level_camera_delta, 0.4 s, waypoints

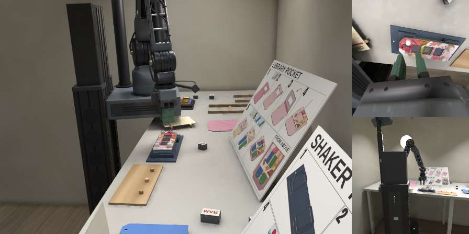R -44 311 1047, 1 100 0, 22 -1 -98, 25. Base. Camera 401, -1 28 96, 100 5 0

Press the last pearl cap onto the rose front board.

R473464495500500501553 B500500500
